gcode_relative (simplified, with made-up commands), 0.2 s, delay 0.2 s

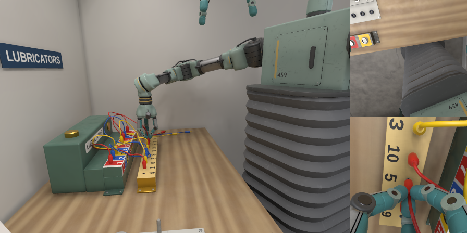R 479 -426 85, 0 0 -100, 76 -65 0, 4, tips 0 -10 147, 9 6 147, -9 5 147. L 382 -22 519, 0 0 -100, 0 -100 0, 142, tips 0 82 147, 71 -41 147, -71 -41 147. Base. Camera 713 440 384, -39 -89 -23, -91 40 -3

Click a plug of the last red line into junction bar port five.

T1 G91 G1 X-0.2 Y1.0 Z-7.4 A0.0 B0.0 C0.0 S0.0
